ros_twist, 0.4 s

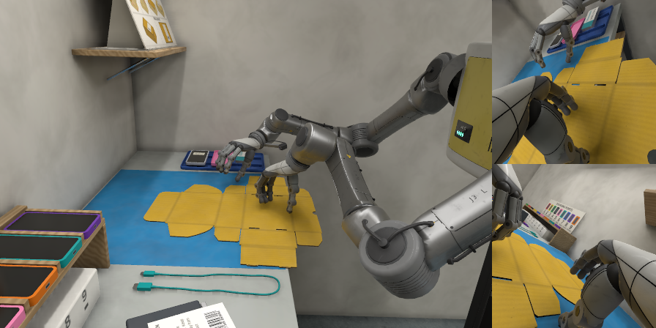R 667 -328 896, 39 44 -81, 53 61 59, 66, tips 12 10 134, 25 92 135, 6 93 135, -11 93 131. L 528 -161 880, 0 1 -100, -69 72 0, 66, tips 12 -10 134, 25 -92 136, 6 -92 135, -11 -93 131. Base. Camera 633 731 1316, -1 -94 -34, -100 0 3

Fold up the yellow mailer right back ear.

right_twist: {linear: {x: 0.011, y: 0.003, z: -0.010}, angular: {x: 0.08, y: -0.05, z: 0.13}}
right_gripper: {position: 0.066}
right_thumb: {thumb_x: 0.000, thumb_y: 0.000, thumb_z: 0.000}
right_index: {index_x: 0.000, index_y: 0.000, index_z: 0.000}
right_middle: {middle_x: 0.000, middle_y: 0.000, middle_z: 0.000}
right_ring: {ring_x: 0.000, ring_y: 0.000, ring_z: 0.000}
left_twist: {linear: {x: -0.003, y: 0.001, z: -0.038}, angular: {x: -0.02, y: -0.30, z: 0.01}}
left_gripper: {position: 0.066}
left_thumb: {thumb_x: 0.000, thumb_y: 0.000, thumb_z: 0.000}
left_index: {index_x: 0.000, index_y: 0.000, index_z: 0.000}
left_middle: {middle_x: 0.000, middle_y: 0.000, middle_z: 0.000}
left_ring: {ring_x: 0.000, ring_y: 0.000, ring_z: 0.000}
cmd_vel: {linear: {x: 0.000, y: 0.000}, angular: {z: 0.000}}
